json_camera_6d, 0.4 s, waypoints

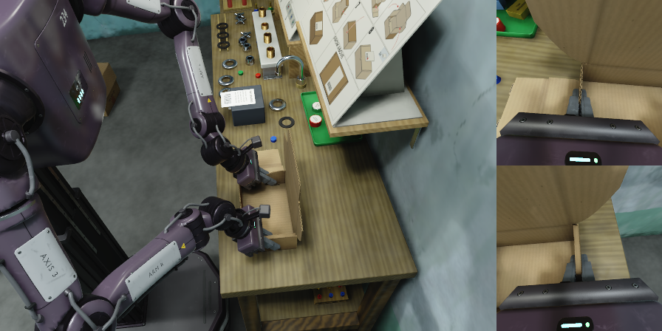R 67 200 972, 66 45 61, 7 77 -64, 8. L 68 44 1113, 73 40 56, 7 77 -63, 2. Base. Camera 916, -8 -63 -77
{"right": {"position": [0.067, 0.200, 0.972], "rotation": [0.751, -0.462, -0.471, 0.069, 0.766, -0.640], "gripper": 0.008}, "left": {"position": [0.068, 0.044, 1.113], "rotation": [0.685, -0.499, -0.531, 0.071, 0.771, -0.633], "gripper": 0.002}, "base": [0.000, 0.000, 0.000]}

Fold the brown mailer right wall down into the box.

{"right": {"position": [0.067, 0.201, 0.973], "rotation": [0.753, -0.457, -0.472, 0.065, 0.767, -0.639], "gripper": 0.023}, "left": {"position": [0.068, 0.044, 1.116], "rotation": [0.682, -0.494, -0.538, 0.067, 0.776, -0.628], "gripper": 0.000}, "base": [0.000, 0.000, -0.001]}
